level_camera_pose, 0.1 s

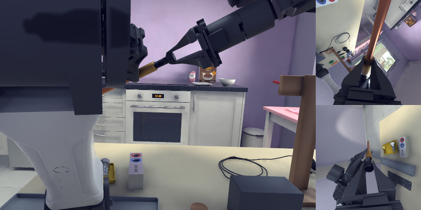R 35 -19 499, -85 45 26, 49 87 10, 23. L -57 28 519, 65 41 64, -15 -75 64, 21. Camera 288, 1 19 98, 100 -3 0
R509495375415545526549587510023 L486507380565541564485425564021

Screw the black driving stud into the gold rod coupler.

R509496374414544526543590491013 L486507380566541563485425564011
